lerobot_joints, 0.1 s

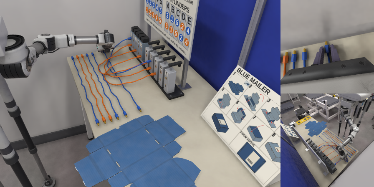R joints -76 78 95 74 146 87 -98, 704 528 17, -5 71 -70, 100 7 0, 22. Torso joints 649. Base. Camera 447 -968 847, 26 73 -63, 94 -33 0
{"j1.pos": -75.8, "j2.pos": 77.6, "j3.pos": 94.7, "j4.pos": 74.1, "j5.pos": 146.1, "j6.pos": 87.0, "j7.pos": -98.0, "grip.pos": 20, "t1.pos": 649.1, "forward.pos": 0.0, "left.pos": 0.0, "turn_left.pos": 0.0}

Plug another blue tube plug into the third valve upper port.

{"j1.pos": -75.8, "j2.pos": 77.6, "j3.pos": 94.7, "j4.pos": 74.1, "j5.pos": 146.1, "j6.pos": 87.0, "j7.pos": -98.0, "grip.pos": 0, "t1.pos": 649.1, "forward.pos": 0.0, "left.pos": 0.0, "turn_left.pos": 0.0}
